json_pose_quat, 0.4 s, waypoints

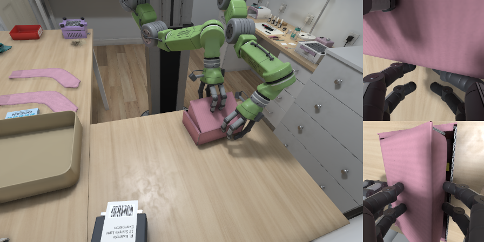R 517 -28 102, 35 1 -94, -94 -4 -35, 56, tips 19 -36 147, 18 36 147, -18 36 147, -18 -36 147. L 639 2 56, 2 -42 -91, -4 90 -42, 22, tips 18 19 146, 18 -19 147, -18 -19 146, -18 19 147. Base. Camera 976 -377 566, -63 31 -71, 36 93 8
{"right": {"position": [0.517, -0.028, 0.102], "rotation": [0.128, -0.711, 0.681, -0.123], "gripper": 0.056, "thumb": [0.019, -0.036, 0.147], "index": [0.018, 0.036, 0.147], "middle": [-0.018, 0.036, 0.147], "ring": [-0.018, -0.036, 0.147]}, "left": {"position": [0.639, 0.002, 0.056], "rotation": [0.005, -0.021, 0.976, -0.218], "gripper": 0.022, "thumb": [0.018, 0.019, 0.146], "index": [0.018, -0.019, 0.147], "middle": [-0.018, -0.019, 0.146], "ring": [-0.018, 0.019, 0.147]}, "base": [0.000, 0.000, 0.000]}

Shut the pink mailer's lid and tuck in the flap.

{"right": {"position": [0.513, -0.028, 0.097], "rotation": [0.117, -0.712, 0.683, -0.113], "gripper": 0.041, "thumb": [0.018, -0.034, 0.146], "index": [0.018, 0.033, 0.147], "middle": [-0.018, 0.033, 0.147], "ring": [-0.018, -0.033, 0.146]}, "left": {"position": [0.639, 0.002, 0.055], "rotation": [0.005, -0.022, 0.976, -0.218], "thumb": [0.019, 0.019, 0.147], "middle": [-0.018, -0.020, 0.146], "ring": [-0.018, 0.018, 0.147]}}
